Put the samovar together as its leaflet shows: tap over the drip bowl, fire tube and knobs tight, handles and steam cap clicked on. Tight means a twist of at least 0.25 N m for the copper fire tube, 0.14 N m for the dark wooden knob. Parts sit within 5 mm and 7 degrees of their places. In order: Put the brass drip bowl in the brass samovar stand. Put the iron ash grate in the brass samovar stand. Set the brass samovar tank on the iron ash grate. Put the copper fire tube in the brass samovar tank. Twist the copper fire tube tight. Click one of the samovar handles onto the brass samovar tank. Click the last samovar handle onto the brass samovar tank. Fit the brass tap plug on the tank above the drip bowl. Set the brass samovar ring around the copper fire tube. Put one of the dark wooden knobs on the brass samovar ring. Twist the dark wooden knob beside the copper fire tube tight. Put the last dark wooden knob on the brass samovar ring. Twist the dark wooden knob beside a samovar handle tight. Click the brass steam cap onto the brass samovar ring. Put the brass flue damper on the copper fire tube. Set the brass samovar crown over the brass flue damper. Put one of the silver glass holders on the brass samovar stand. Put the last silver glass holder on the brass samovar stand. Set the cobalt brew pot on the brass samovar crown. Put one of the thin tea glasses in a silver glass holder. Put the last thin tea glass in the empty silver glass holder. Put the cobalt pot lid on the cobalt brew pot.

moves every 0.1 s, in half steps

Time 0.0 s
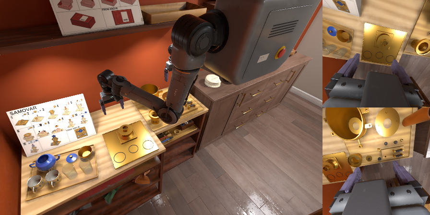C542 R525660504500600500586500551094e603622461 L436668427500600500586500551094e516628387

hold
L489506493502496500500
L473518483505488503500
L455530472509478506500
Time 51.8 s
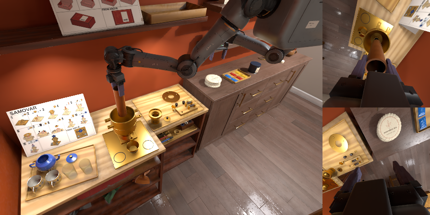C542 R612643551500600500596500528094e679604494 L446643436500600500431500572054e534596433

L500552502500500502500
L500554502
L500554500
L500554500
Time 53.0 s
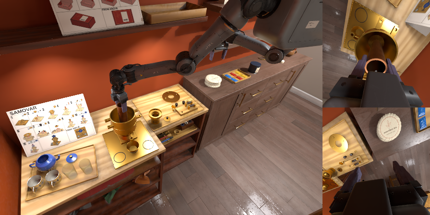C542 R612643551500600500596500528094e679604494 L446672436499600500431499572054e533595438

hold
L500498500
L500502500
L498506500
L498508500
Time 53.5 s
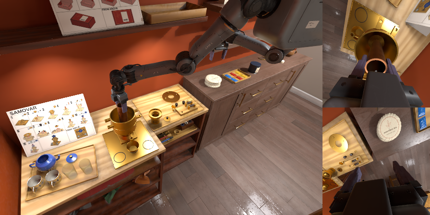C542 R612643551500600500596500528094e679604494 L446673436499600500431499572054e533595438

L498506500
L498506500
L498506500500500498500
L498508500
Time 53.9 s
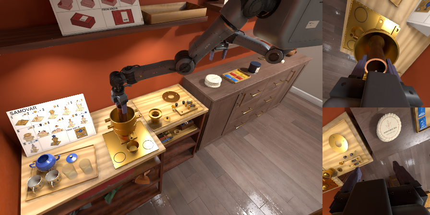C542 R612643552500600500596500528094e679604494 L446675436500600500431500572054e532594438

L500508500
hold
hold
L498502501500514502500
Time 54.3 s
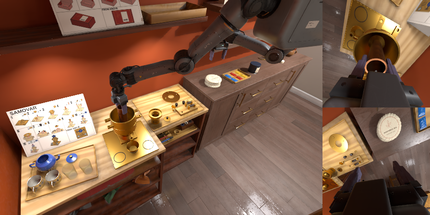C542 R612643551500600500596500528094e679604494 L446676436500600500431500572054e531594438

L498502501500532502500
L498502501500564502500
L498502500500592502500
L498502500500604502500
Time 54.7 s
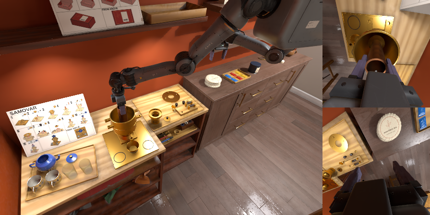C542 R612643551500600500596500528094e679604494 L446676436500600500469500595054e532595435

L498502501500608502500
L498502501500610502500
L498502501500608502500
L498502501500608502500
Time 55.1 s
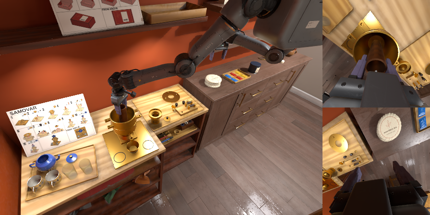C542 R612643551500600500596500528094e679604494 L446676436500600500548500588054e531594429

L498502501500608502500
L498502501500608502500
L498502501500608502500
L498502501500608502500
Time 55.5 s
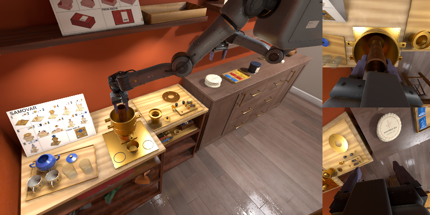C542 R612643551500600500596500528094e679604494 L446676436500600500597500524054e526589424

L498502501500610502500
L498502501500608500500
L498502501500608500500
L498502501500608502500
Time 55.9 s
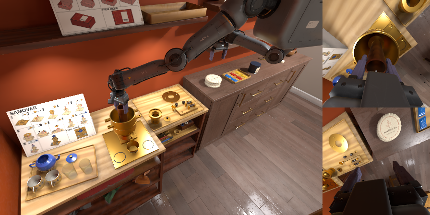C542 R612643551500600500596500528094e679604494 L446676436500600500584500445054e519582421

L498502501500600502500
L498502501500562500500
hold
hold
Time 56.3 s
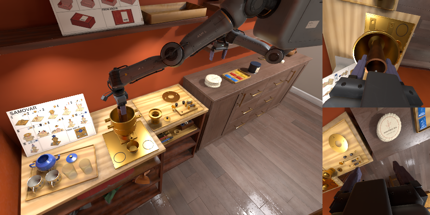C542 R612643551500600500596500528094e679604494 L446676436500600500549500413054e516578421

hold
L498498500
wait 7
L498500500500500500510
L498500500500500500509
hold
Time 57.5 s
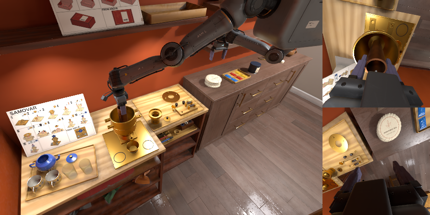C542 R612643552500600500596500528094e679604494 L446676436500600500549500413054e516578421

hold
L502500500500498500500
L502502500500486500500
L502504500500466500500
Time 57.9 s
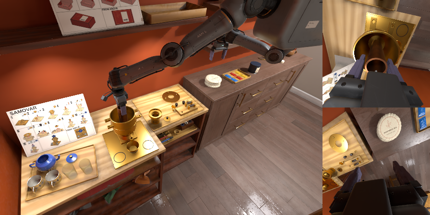C542 R612643551500600500596500528094e679604494 L445676436500600500553500415063e516578421

L500504502500434500500
L500502500500406500500
L500500500500396500500e525530500
L500500498500394500500
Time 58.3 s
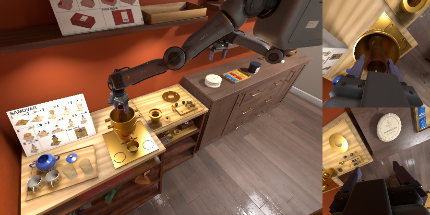C542 R612643551500600500596500528094e679604494 L445676436500600500593500464063e520582421

L502502500500394500500
L500500500500394500500
L500500500500394500500
L500500500498394500500
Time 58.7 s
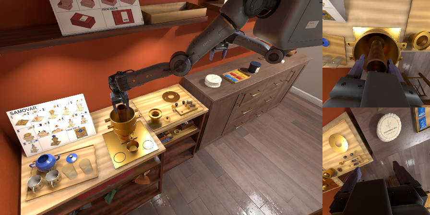C542 R612643551500600500596500528094e679604494 L445676436500600500590500544063e526589424

L500500500498394500500
L500500502500394500500
L500502500500394500500
L500502500500394500500
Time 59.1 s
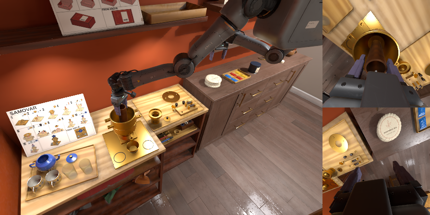C542 R612643552500600500596500528094e679604494 L446677436500600500529500596063e530593429

L500500500500394502500
L500500500498394500500
L500500500498396500500
L498498501498396500500
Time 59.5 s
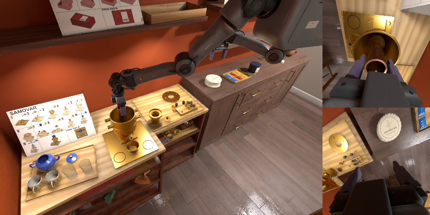C542 R612643552500600500596500528094e679604494 L445676436500600500450500586063e532595435

L500500500500394500500
L498500500500394502500
L500500500498396500500
L500500500498394500500
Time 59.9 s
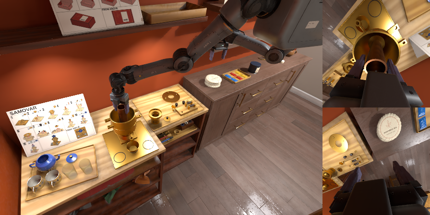C542 R612643551500600500596500528094e679604494 L446677436500600501403500522063e529592441

L498498500498394500500
L502500500500396500500
L500500500500394500500
L500500500498394500500
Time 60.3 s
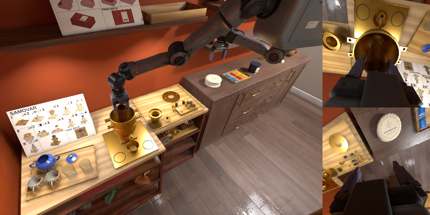C542 R612643551500600500596500528094e679604494 L446677436500600501417500444063e523586446

L498498500498394500500
L500500500500396500500
L502500500500396500500
L500500500500394500500
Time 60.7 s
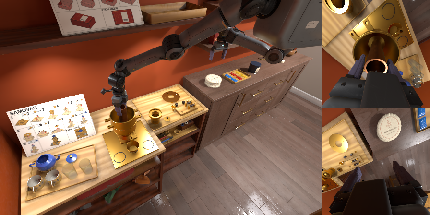C542 R612643551500600500596500528094e679604494 L446677436500600500484500401063e517579447

L500500500500394500500
L500498500500398500500
L500498500500414498500
L500500500500434498500
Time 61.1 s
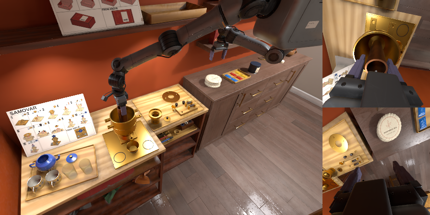C542 R612643552500600500596500528094e679604494 L446677436500600500550500414063e513573445

L499500498500464500500
hold
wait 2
L500500500500500500479
hold
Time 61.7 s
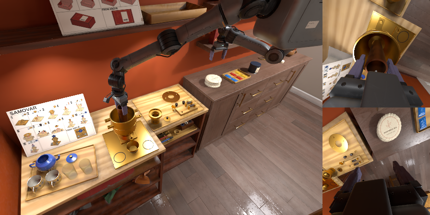C542 R612643551500600500596500528094e679604494 L445677436500600500569500427063e512573444

hold
hold
hold
hold
L498500500500504500500
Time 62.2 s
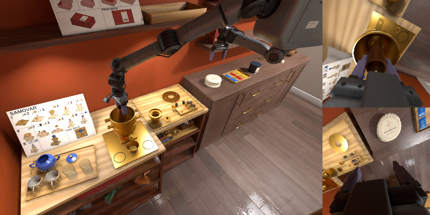C542 R612643551500600500596500528094e679604494 L446677436500600500569500427053e512573444

L498500500500516500500
L498500500500534500500
L498500500500566500500
L498500500500594502500e519524515
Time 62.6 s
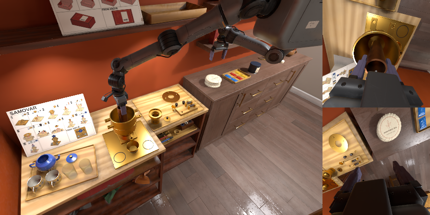C542 R612643551500600500596500528094e679604494 L446677436500600500546500411053e513574444

L498500500500606502500
L498500501500608502500
L498500500500608502500
L498500500500606500500
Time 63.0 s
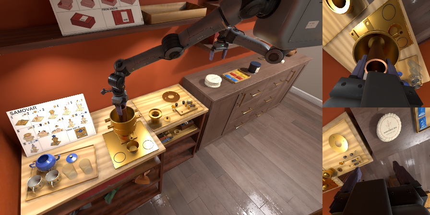C542 R612643551500600500596500528094e679604494 L446677436500600500466500406053e518579446

L498500500500606500500e530536497
R498500500 L498500500500606500500
L498500500500606500500
L498500501500606500500
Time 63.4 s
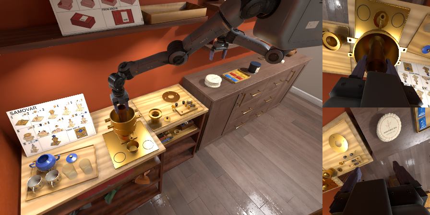C542 R612643551500600500596500528094e679604494 L446677436500600500408500460053e524587445

L498500500500608500500
L498500500500606500500
L498500500500606500500
L498500500500606500500
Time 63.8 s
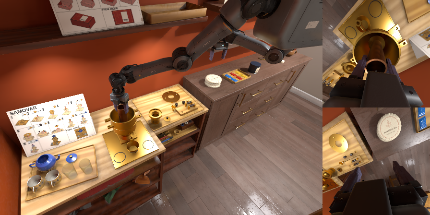C542 R612643551500600500596500528094e679604494 L446677436500600500409500540053e529592440

L498500500500606500500
L498500500500606500500
L498500500500606500500
L498500500500606502500
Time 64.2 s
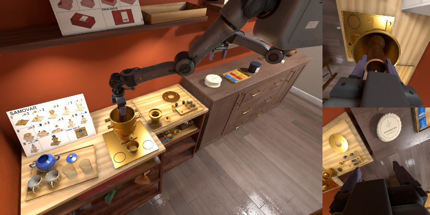C542 R612643551500600500596500528094e679604494 L446677436501600500467500595053e532595435

L498500500500606502500
L498500501500606502500
L498500501500606500500e485484469
L498500500500604500500
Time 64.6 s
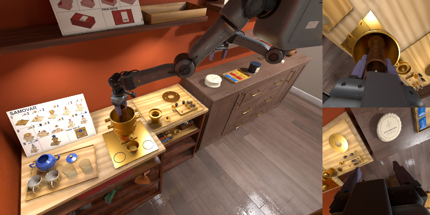C542 R612643551500600500596500528094e678604494 L446677436500600500547500588053e530593429

L498500500500604502500
L498500501500606502500
L498500501500606500500
L498500501500606500500
